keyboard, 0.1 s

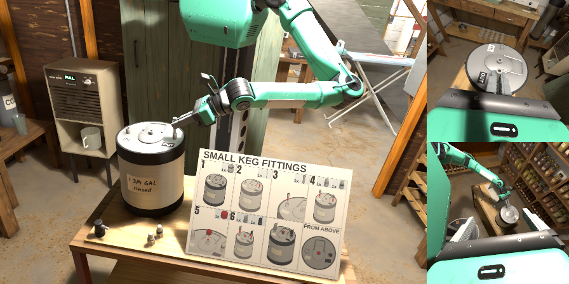R -164 -62 1097, 47 66 -59, -48 -37 -79, 110. L -82 377 759, -85 53 5, 6 -1 100, 7. Base. Camera 687, 4 49 87, 100 -8 0

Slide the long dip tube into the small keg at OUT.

L> f5 x7
